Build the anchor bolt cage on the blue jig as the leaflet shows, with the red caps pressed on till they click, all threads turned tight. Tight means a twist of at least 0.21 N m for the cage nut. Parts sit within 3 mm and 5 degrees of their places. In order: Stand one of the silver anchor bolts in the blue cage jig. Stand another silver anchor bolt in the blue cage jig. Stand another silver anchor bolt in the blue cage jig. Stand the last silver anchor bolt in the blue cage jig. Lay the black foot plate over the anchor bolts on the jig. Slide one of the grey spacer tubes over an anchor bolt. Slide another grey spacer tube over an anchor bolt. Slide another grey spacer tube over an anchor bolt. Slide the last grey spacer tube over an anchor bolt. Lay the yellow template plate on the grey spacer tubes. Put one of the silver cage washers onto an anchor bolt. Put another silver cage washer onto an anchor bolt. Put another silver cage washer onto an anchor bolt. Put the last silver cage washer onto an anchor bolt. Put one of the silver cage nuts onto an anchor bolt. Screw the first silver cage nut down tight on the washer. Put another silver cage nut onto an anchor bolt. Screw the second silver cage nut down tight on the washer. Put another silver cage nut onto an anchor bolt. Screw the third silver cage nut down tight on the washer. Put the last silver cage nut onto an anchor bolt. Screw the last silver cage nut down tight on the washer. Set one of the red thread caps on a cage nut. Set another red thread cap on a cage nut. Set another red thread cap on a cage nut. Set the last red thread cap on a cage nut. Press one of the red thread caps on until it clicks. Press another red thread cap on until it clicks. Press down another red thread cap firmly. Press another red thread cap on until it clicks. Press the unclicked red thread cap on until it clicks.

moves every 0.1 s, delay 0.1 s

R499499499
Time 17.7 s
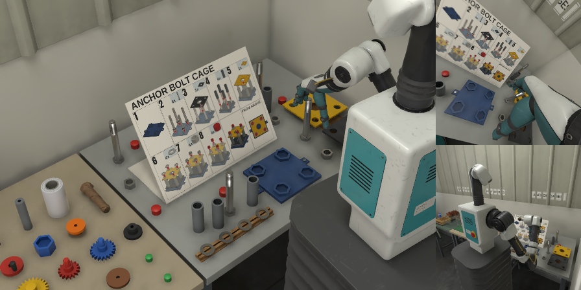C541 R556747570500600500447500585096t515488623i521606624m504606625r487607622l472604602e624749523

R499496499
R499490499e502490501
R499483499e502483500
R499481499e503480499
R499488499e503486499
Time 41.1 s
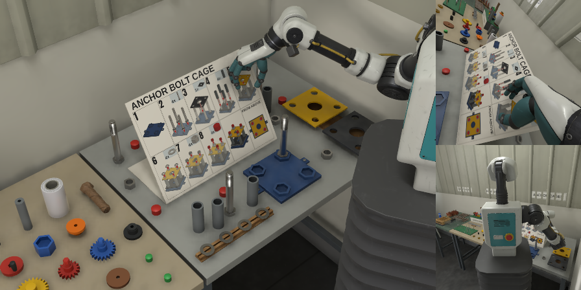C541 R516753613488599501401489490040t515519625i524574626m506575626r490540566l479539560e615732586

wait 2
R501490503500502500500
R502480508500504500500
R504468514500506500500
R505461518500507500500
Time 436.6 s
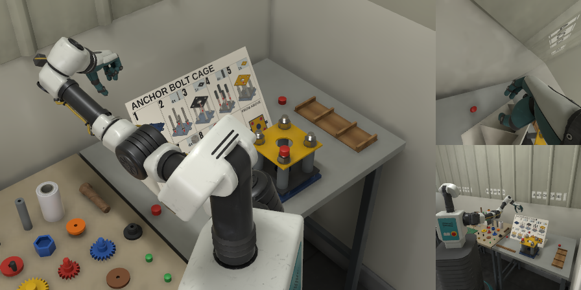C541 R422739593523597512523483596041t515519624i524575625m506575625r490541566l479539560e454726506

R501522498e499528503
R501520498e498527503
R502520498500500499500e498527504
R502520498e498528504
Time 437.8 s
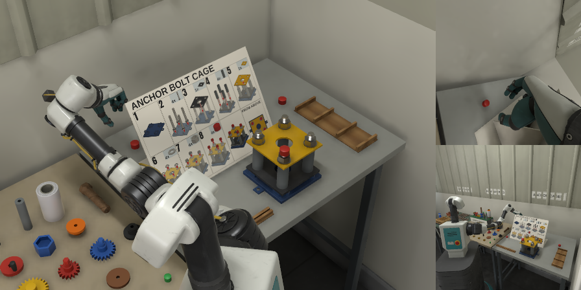C541 R422766593524596512522483596041t515519624i524575625m506575625r490541566l479539560e453762511

R502511499e497524506
R502506498e498516504
R502500498
hold
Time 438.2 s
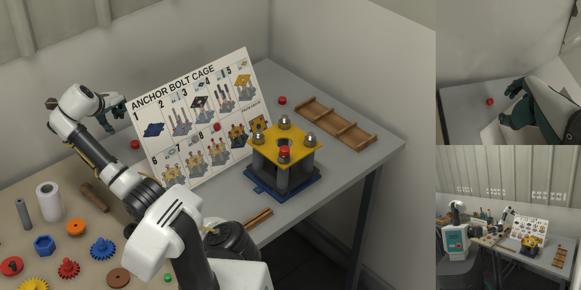C541 R422770593523597512522483596041t515519624i524575625m506575625r490541566l479539560e452769512

hold
hold
hold
hold
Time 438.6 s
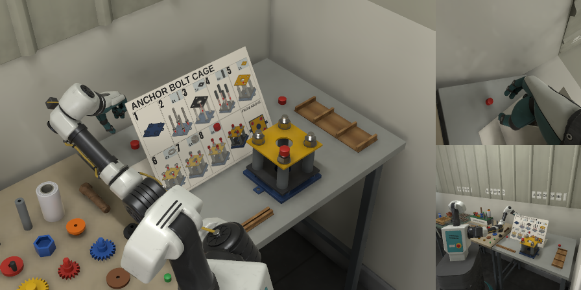C541 R422770593523597512522483596041t515519624i524575625m506575625r490541566l479539560e452769512

hold
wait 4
R500500499
hold
hold
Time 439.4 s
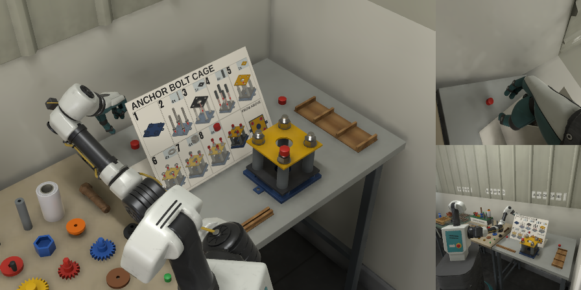C541 R422770593523597512522483596041t515519624i524575625m506575625r490541566l479539560e452769512

hold
R503507504500502501500
R505516510499504501500
R509528517498506501500
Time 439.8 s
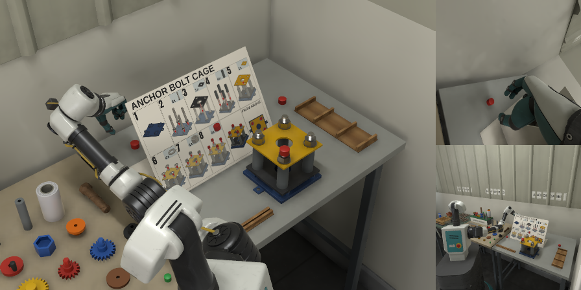C541 R422773595523597511525484596041t515519624i524575625m506575625r490541566l479539560e452769513

R511534521498507502500
R512536521498508502500
R511535520498507502500
R508526515499506502500
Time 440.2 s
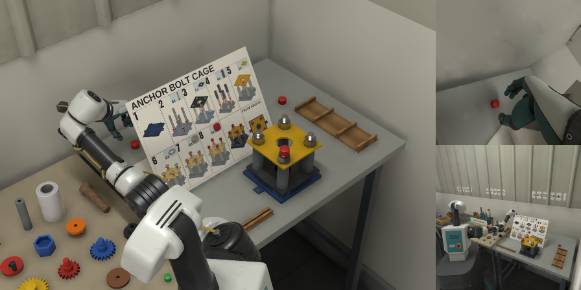C541 R426786602521597506533487593041t515519624i524575625m506575625r490541566l479539560e453767514

R506518511500504502500
R504508505
R503503501500501500500
hold
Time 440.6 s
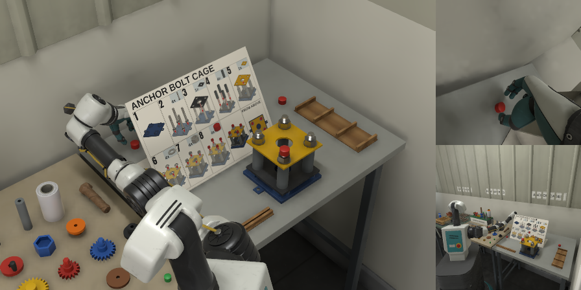C541 R428793607520598504538489592041t515519624i524575625m506575625r490541566l479539560e453763515

hold
hold
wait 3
R502497497
hold
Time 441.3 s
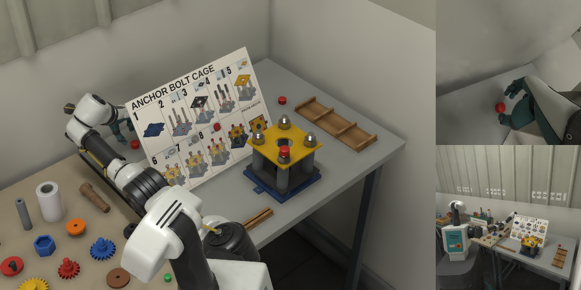C541 R427793607520598504538489592041t515519624i524575625m506575625r490541566l479539560e452762515

hold
R502498497
hold
hold
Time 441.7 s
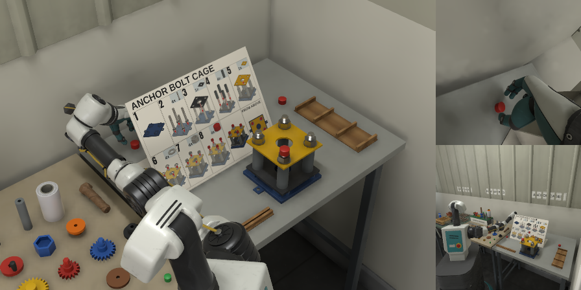C541 R428793606520598504538489592041t515519624i524575625m506575625r490541566l479539560e453763515

R506502499
R510508500
R510515500
R505518499
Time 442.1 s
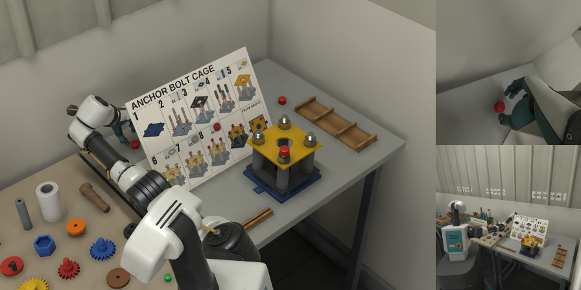C541 R430796607520598504538489592041t515519624i524575625m506575625r490541566l479539560e455766516

R502516498
R501511497
R501505498
R501501498
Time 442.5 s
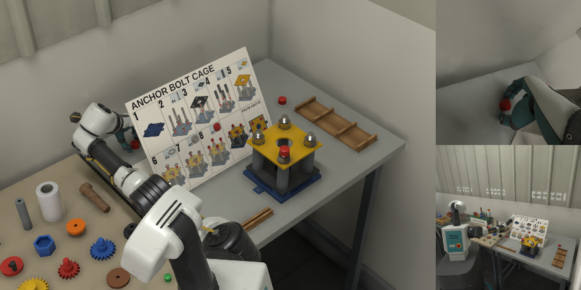C541 R430801607520598504538489592041t515519624i524575625m506575625r490541566l479539560e456768515

hold
Rt500499500
hold
Rt501499501
hold
Ri497491501m498490501
Rt503514500
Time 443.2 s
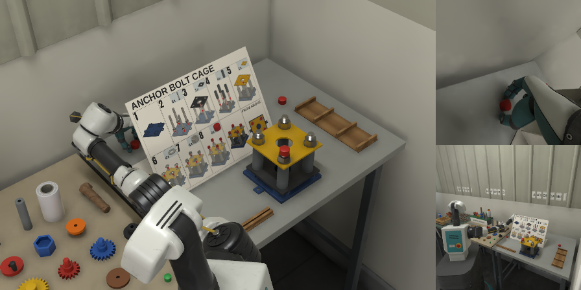C541 R430801607520598504538489592041t514519625i524575626m506575625r490541566l479539560e455768515

Rt503517500i498489500m499489500
Rt503516499i500494499
hold
Ri500495498m500494498
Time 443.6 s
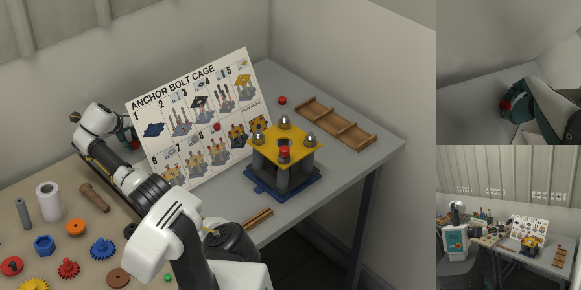C541 R430801607520598503538489592021t516529625i521565626m504565626r490541566l479539560e455768515

Ri499493498m500492497
Ri499491497m500490496
Ri499490497m500489495
Rm500490495
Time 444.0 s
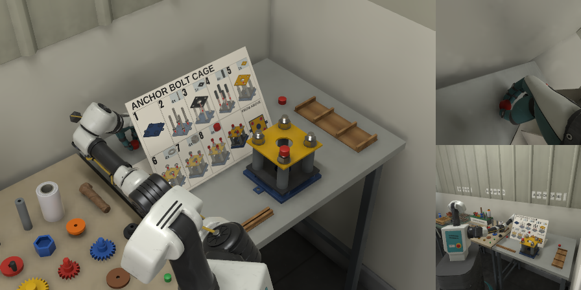C541 R430801607520598504538489592019t516528626i521562625m504562625r490541566l479539560e455768515

Ri500491497
Ri500492498m501493497
Ri500493498m502494498
R501500497i500494499m503496499
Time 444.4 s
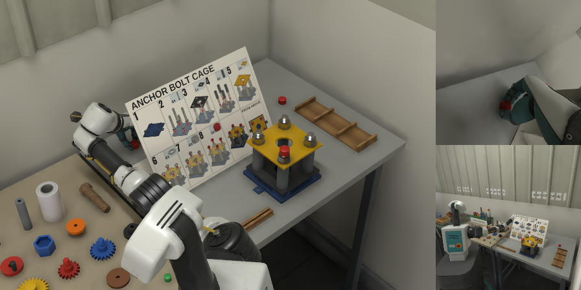C541 R430801607520598504538489592019t516527626i521561625m503561624r490541566l479539560e456768516

R501493497i500495499m503497500
R500483495500499500500i499496499m501497500
R496471490501497499500m499497500
R491463483502495499500i498497499m497497499
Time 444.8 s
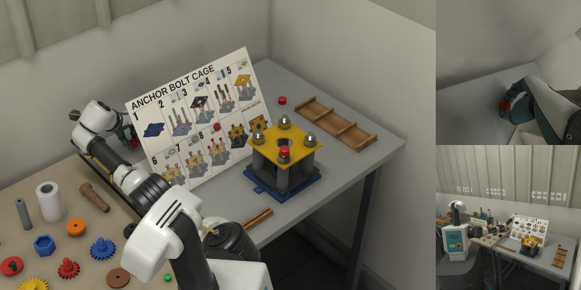C541 R430798607520598504538489592020t517527626i521562626m506562626r490541566l479539560e456768516

R485458475503493498500m497497498
R481456471503492498500i499497498m497497497
R480459471502492498500
R483463474501493499500
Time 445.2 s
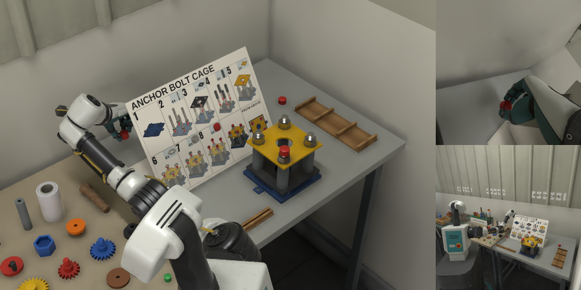C541 R423780597522597510527484595020t517528626i520563625m501562624r490541566l479539560e453771513

R487472480501495499500
R492480486501496499500
R495488492
hold
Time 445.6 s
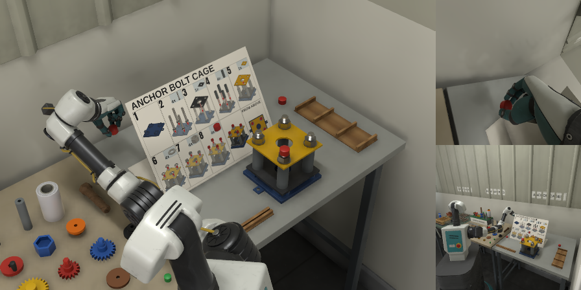C541 R418772591522597512521483596020t517528626i519563625m501562624r490541566l479539560e450770511

hold
hold
R501498498
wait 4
R500498500
hold
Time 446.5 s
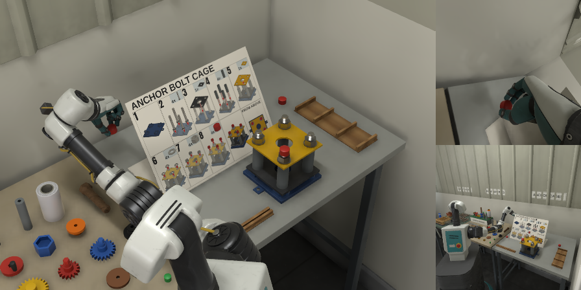C541 R418772591522597512521483596020t517528626i519563625m501562624r490541566l479539560e450769511

hold
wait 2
R501495498
R502491498e501491499
R502485498501500501500e502484498
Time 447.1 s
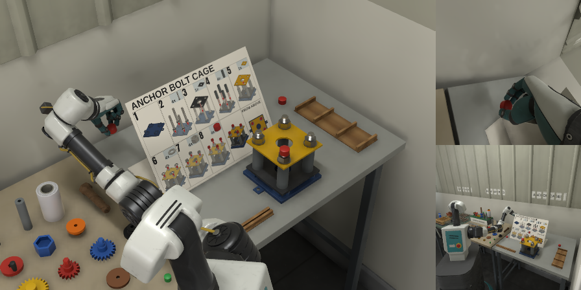C541 R418772591522597512521483596020t517528626i519563625m501562624r490541566l479539560e450769511

R502479498e503476497
R501477498e502471496
R501473499e501465496
R501469499e500462496
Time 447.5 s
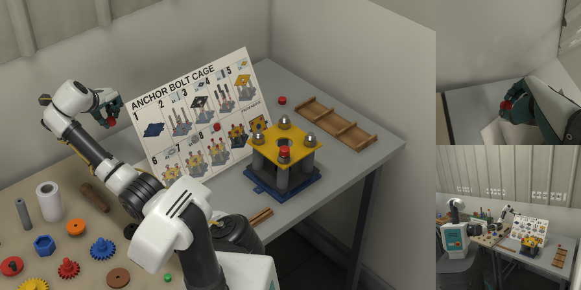C541 R418763591522597513521482596020t517528626i519563625m501562624r490541566l479539560e451758509

R501469498e500463496
R501473498e501466496
R501476498e502467496
R501475499e502466497
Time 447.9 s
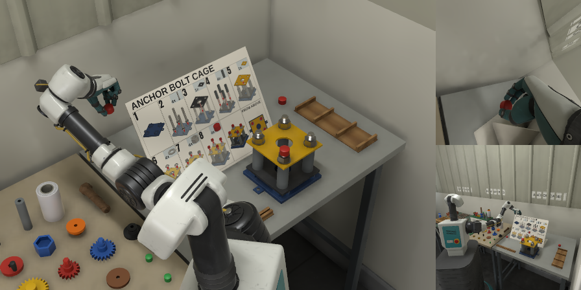C541 R419752591522597513522483596020t517528626i519563625m501562624r490541566l479539560e451745507

R500475499e502466497
R500475498e502467497
R501476498e502468497
R501475498e502467498
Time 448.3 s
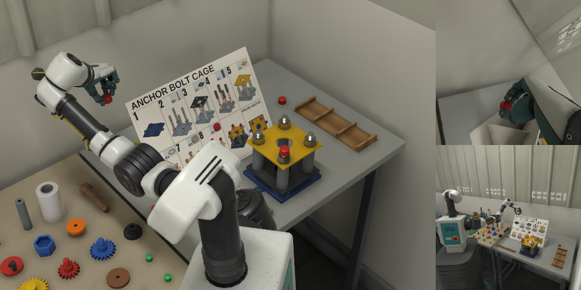C541 R418744591522597513521482596020t517528626i519563625m501562624r490541566l479539560e452735506

R501476499e502467498
R501476498e502468498
R501476498e502468498
R501474498e502465498
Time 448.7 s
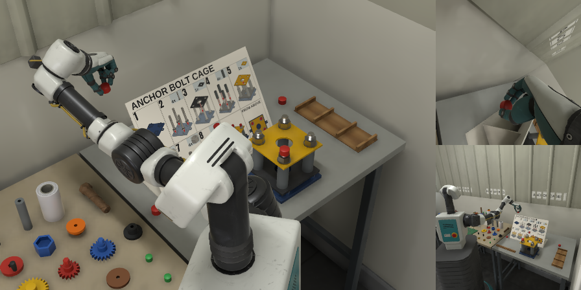C541 R418734591522597513522482596020t517528626i519563625m501562624r490541566l479539560e453721505

R501473498e501464498
R501474498e501465498
R501474498e501465498
R501473498e501464499
